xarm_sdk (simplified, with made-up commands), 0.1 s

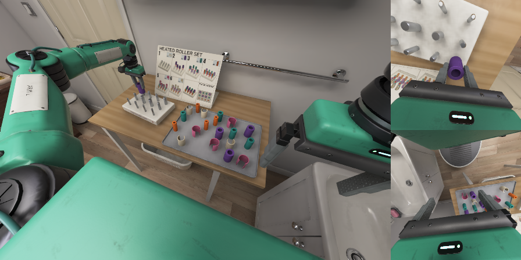R 269 -104 347, 0 1 -100, 0 100 1, 110. L 662 622 109, 0 0 -100, 0 100 0, 37. Camera 126 31 559, 59 24 -77, 38 -92 0
right.set_servo_cartesian([268.8, -103.9, 347.3, 179.6, 0.2, 179.9])
right.set_gripper_position(850)
left.set_servo_cartesian([661.8, 621.9, 108.9, -179.7, 0.1, -179.9])
left.set_gripper_position(287)

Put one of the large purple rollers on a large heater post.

right.set_servo_cartesian([269.0, -103.9, 347.4, 179.5, 0.2, 180.0])
left.set_servo_cartesian([662.5, 621.7, 88.2, -179.7, 0.3, -179.9])
left.set_gripper_position(249)
